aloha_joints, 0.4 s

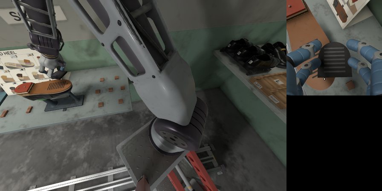R joints -22 33 102 44 14 33, 887 307 266, 46 37 -80, 63 -77 1, 41, tips 18 -28 147, 18 29 147, -18 33 147, -18 -33 147. Torso joints 466. Base. Camera 241 148 644, 45 -33 -83, -60 -80 0
[-0.391, 0.568, 1.776, 0.770, 0.246, 0.573, 0.33, 0.018, -0.028, 0.147, 0.018, 0.029, 0.147, -0.018, 0.033, 0.147, -0.018, -0.033, 0.147, 0.466, 0.000, 0.000, 0.000]

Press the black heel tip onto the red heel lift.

[-0.449, 0.681, 1.551, 0.877, 0.438, 0.314, 0.33, 0.018, -0.029, 0.147, 0.018, 0.029, 0.147, -0.018, 0.002, 0.136, -0.018, -0.001, 0.135, 0.466, 0.000, 0.000, 0.000]
